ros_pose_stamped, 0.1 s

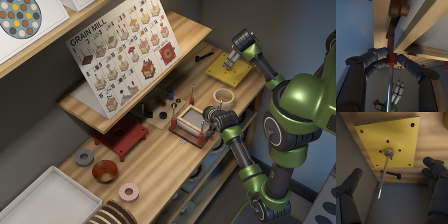R 534 -373 142, 32 -16 -93, 6 99 -15, 115, tips 0 -67 145, 12 65 147, -12 65 147. L 435 -80 70, 12 -67 -73, 99 17 0, 15, tips 0 17 145, 12 -15 147, -12 -14 146. Base. Camera -57 991 1427, 38 -53 -76, -81 -59 1
right_pose: {position: {x: 0.5340, y: -0.3730, z: 0.1418}, orientation: {x: 0.015, y: 0.983, z: -0.078, w: 0.164}}
right_gripper: {position: 0.1148}
right_thumb: {thumb_x: 0.0000, thumb_y: -0.0666, thumb_z: 0.1453}
right_index: {index_x: 0.0115, index_y: 0.0651, index_z: 0.1467}
right_middle: {middle_x: -0.0115, middle_y: 0.0654, middle_z: 0.1467}
left_pose: {position: {x: 0.4348, y: -0.0798, z: 0.0701}, orientation: {x: 0.599, y: 0.712, z: -0.236, w: 0.282}}
left_gripper: {position: 0.0148}
left_thumb: {thumb_x: 0.0000, thumb_y: 0.0172, thumb_z: 0.1451}
left_index: {index_x: 0.0115, index_y: -0.0152, index_z: 0.1466}
left_middle: {middle_x: -0.0115, middle_y: -0.0143, middle_z: 0.1465}
base: {forward: 0.0000, left: 0.0000, turn_left: 0.000}

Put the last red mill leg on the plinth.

right_pose: {position: {x: 0.5338, y: -0.3732, z: 0.1418}, orientation: {x: 0.015, y: 0.983, z: -0.079, w: 0.163}}
right_thumb: {thumb_x: 0.0000, thumb_y: -0.0663, thumb_z: 0.1454}
right_middle: {middle_x: -0.0115, middle_y: 0.0658, middle_z: 0.1467}
left_pose: {position: {x: 0.4349, y: -0.0800, z: 0.0694}, orientation: {x: 0.598, y: 0.712, z: -0.236, w: 0.282}}
left_gripper: {position: 0.0194}
left_thumb: {thumb_x: 0.0000, thumb_y: 0.0197, thumb_z: 0.1451}
left_index: {index_x: 0.0115, index_y: -0.0187, index_z: 0.1466}
left_middle: {middle_x: -0.0115, middle_y: -0.0174, middle_z: 0.1465}
base: {forward: 0.0000, left: -0.0002, turn_left: 0.000}
